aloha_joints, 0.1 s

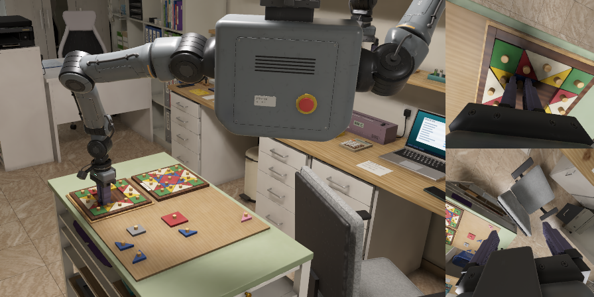R joints 140 29 -129 98 -75 40 149, 496 -219 531, 0 0 -100, 0 -100 0, 94. L joints 23 82 -74 81 -39 0 52, 251 617 36, 0 0 -100, 58 81 0, 18. Torso joints 708. Base. Camera -1138 -34 866, 91 15 -39, 17 -99 2
[0.396, 1.438, -1.293, 1.414, -0.672, -0.001, 0.905, 0.19, 2.449, 0.514, -2.244, 1.714, -1.310, 0.706, 2.604, 1.00, 0.708, 0.000, 0.000, 0.000]

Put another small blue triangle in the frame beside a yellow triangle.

[0.398, 1.453, -1.289, 1.432, -0.678, -0.002, 0.910, 0.28, 2.449, 0.514, -2.244, 1.715, -1.309, 0.706, 2.605, 1.00, 0.708, 0.000, 0.000, 0.000]
